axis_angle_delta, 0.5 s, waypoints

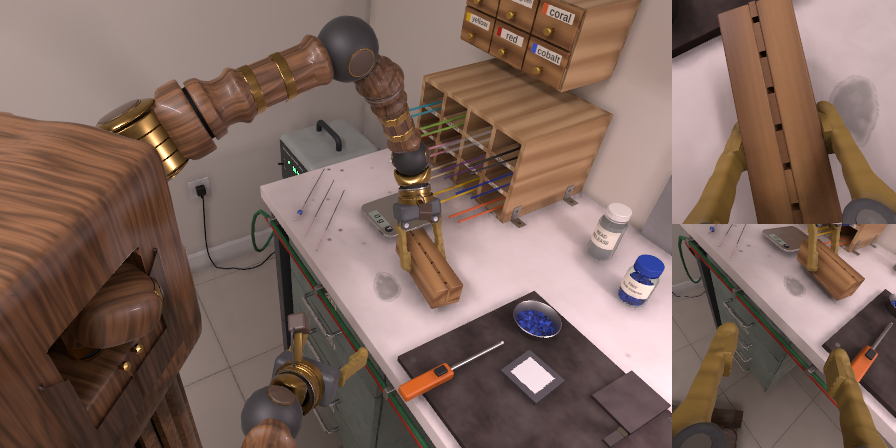R 325 195 115, 8 87 -49, 100 -9 0, 85. L 430 500 52, 29 -41 -87, -81 -59 1, 60. Camera 459 -256 779, -21 73 -66, 96 28 1

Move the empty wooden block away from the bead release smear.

right position: 0.0 0.0 0.0
left position: 3.9 5.0 -0.1; rotation: 0.00 -0.01 1.00 23.9; gripper: 5.1
